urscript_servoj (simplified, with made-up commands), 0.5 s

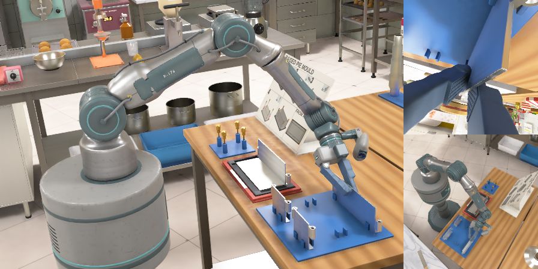R joints 15 60 83 -65 55 134, 607 -348 62, -13 -74 -66, 98 -18 0, 2. Torso joints 287. Camera -304 -1357 830, 39 84 -39, 89 -45 -8
servoj([0.2649, 1.0503, 1.4483, -1.1386, 0.9655, 2.3343])
rq_move(249)
set_torso([0.287])

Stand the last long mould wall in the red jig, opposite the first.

servoj([0.2624, 0.9478, 1.4994, -1.1096, 0.9744, 2.2564])
rq_move(255)
